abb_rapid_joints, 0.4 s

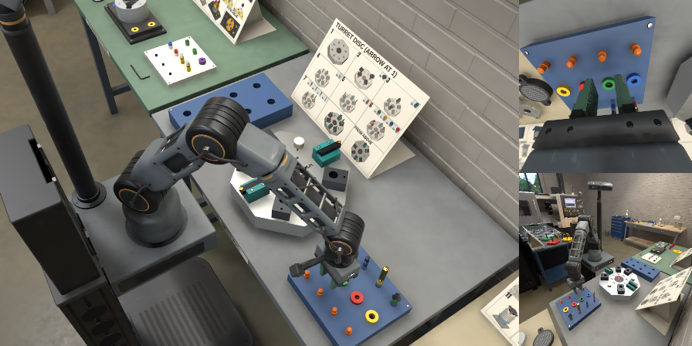R joints 52 32 101 0 47 -52, 348 -367 107, 0 0 -100, 1 100 0, 29. Torso joints 527. Base. Camera -91 -718 1153, 34 52 -78, 85 -52 2
MoveAbsJ [52.0,31.8,101.1,0.4,47.2,-51.8], vmax, fine, tool0;
g_MoveTo 29.5;
Set_torso [526.7];
Set_base [0.0,0.0,0.0];

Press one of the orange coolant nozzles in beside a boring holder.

MoveAbsJ [58.0,37.9,94.3,0.0,47.7,-57.6], vmax, fine, tool0;
